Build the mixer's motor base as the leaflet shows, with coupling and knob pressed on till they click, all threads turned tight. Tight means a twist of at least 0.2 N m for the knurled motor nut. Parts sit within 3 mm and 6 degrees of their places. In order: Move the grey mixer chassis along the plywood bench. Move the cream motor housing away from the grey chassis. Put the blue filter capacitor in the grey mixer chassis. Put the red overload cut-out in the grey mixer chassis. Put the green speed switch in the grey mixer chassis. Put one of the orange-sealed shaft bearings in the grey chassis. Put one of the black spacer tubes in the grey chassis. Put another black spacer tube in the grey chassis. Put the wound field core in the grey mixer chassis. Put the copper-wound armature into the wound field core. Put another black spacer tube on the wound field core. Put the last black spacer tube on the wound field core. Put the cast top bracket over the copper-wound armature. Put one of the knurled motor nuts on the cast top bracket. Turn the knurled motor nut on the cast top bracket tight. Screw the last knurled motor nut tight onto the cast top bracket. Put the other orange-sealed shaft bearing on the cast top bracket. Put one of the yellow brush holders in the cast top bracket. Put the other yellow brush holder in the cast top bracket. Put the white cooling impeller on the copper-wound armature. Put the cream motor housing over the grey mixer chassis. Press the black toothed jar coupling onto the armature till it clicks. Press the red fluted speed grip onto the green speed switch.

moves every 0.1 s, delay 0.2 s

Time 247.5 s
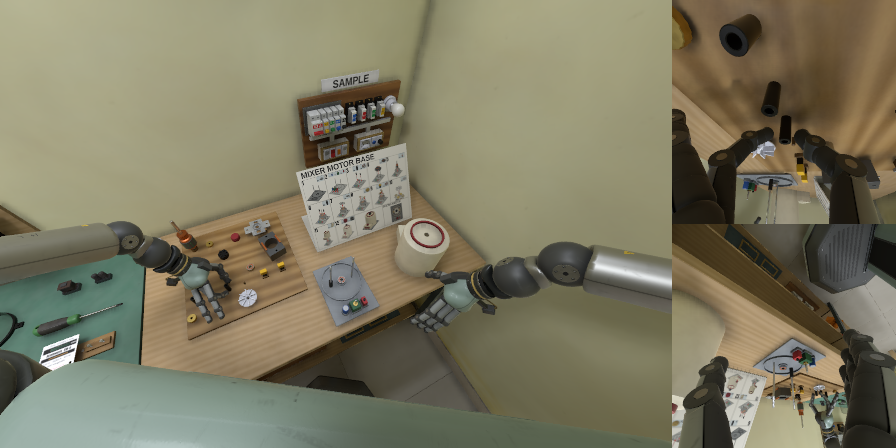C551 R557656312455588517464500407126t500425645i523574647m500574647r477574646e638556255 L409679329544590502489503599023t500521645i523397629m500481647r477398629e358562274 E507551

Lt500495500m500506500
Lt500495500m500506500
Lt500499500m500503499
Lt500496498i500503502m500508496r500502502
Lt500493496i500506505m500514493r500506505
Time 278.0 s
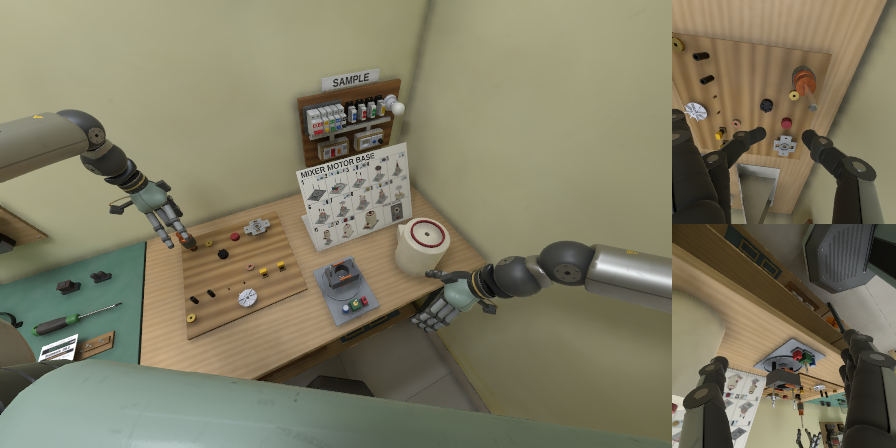C551 R557655311455588517464500407126t500425645i523574647m500574647r477574646e638556254 L375640366518598506454503589040t500530645i523397629m500472646r477398629e366545290 E507551

L486498502500499500500
L492498501
hold
hold
L501499499
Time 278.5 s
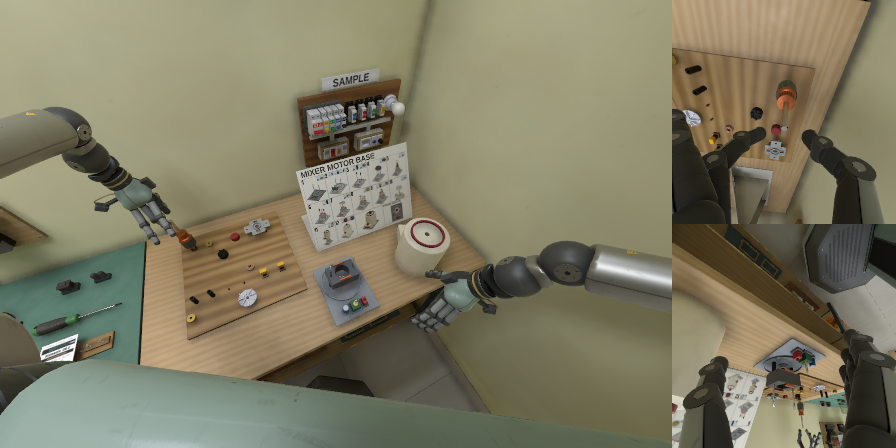C551 R557655311455588517464500407126t500425645i523574647m500574647r477574646e638556254 L365640369519598506454503589040t500530645i523397629m500472646r477398629e369546294 E507551

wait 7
L502499499
hold
L502499498
L501498498
hold
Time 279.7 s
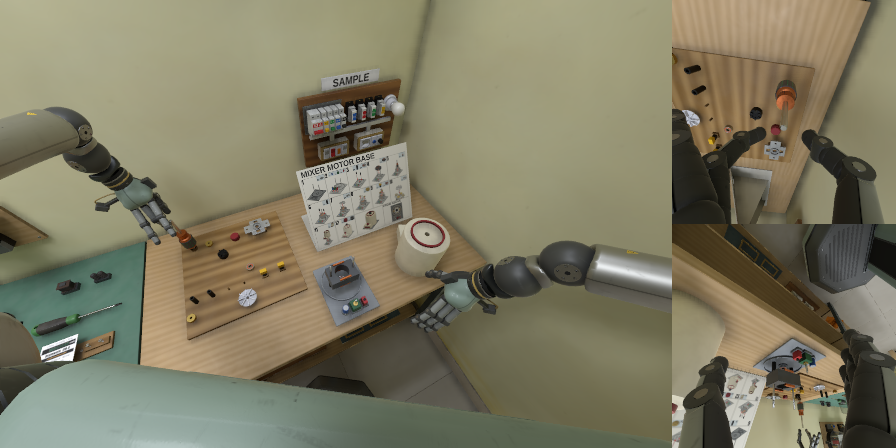C551 R557655311455588517464500407126t500425645i523574647m500574647r477574646e638556254 L366640369519598507454503588040t500530645i523397629m500472646r477398629e369546294 E507551

hold
hold
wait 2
Re499496503 L501507499
L501516498e502509505
L501525498501500500500
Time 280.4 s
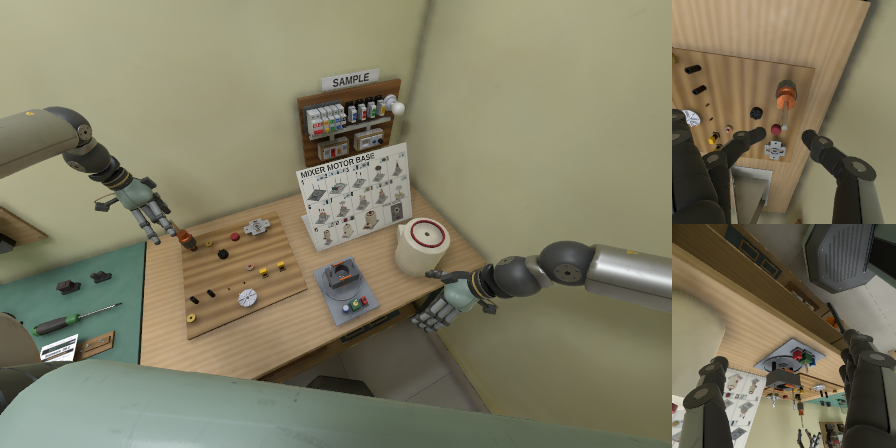C551 R557655311455588517464500407126t500425645i523574647m500574647r477574646e638556254 L366640369519598507454503588040t500530645i523397629m500472646r477398629e369546294 E507551

L500531497
L500527499
L500522499
L501519499
L501517498
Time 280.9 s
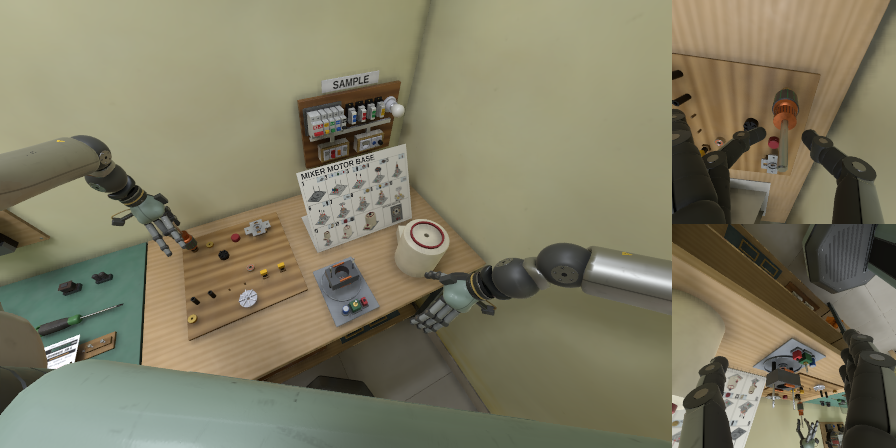C551 R557657311455588517464500407126t500425645i523574647m500574647r477574646e638556254 L366656368519598507453503588040t500530645i523397629m500472646r477398629e370554296 E507551

L501512498
L501507499
hold
hold
Lt500499500m500501500
